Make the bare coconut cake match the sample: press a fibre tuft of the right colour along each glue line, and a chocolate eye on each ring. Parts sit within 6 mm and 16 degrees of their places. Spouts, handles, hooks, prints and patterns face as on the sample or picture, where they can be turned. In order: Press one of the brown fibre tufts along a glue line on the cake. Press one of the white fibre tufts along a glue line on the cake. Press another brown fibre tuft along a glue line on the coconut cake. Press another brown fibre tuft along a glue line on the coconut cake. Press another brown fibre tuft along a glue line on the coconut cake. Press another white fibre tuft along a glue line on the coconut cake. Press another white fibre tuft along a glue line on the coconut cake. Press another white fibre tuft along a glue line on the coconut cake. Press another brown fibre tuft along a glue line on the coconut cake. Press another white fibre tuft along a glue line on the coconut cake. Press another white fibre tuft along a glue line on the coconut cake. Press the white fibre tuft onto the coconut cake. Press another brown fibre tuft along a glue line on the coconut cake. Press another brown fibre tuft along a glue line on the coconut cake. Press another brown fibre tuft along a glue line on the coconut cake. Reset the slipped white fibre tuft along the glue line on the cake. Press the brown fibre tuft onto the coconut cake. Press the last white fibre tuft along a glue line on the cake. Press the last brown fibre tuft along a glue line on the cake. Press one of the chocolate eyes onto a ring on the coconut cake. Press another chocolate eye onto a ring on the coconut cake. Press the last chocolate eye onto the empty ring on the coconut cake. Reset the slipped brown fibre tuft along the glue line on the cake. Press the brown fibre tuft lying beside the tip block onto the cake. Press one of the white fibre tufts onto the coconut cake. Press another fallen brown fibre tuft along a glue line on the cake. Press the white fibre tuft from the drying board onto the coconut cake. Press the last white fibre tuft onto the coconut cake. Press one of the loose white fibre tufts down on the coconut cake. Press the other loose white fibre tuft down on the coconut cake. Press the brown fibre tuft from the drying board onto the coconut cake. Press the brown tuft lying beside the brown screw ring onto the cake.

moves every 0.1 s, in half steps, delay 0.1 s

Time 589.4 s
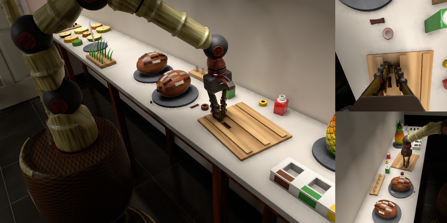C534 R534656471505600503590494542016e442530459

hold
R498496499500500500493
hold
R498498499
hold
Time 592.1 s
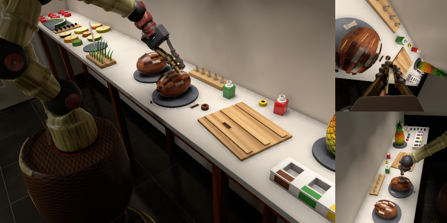C534 R498620516557573461572433480011e405525465

R451496560496530476500
R451504562495530478500
R450512564495530478500
R450526564494530476500
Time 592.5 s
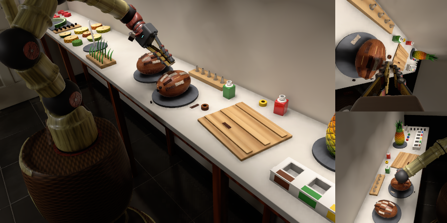C534 R487621531559560446553421469011e410530483

R451542562494528476500
R460558551495526478500
R472566536496522482500
R486558515499516487500
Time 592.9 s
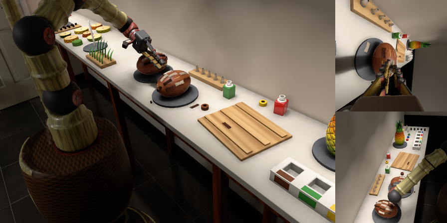C534 R478632543557547433532412465011e413542505

R496542501500510492500
R502522492501506496500
R502510492
R501500496500500500500
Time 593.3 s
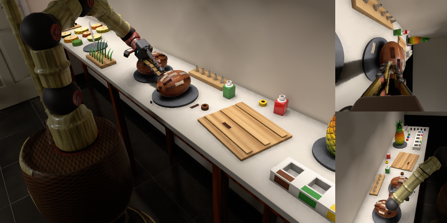C534 R478639543555545430526411463011e414546510

hold
R501498498
hold
hold
hold
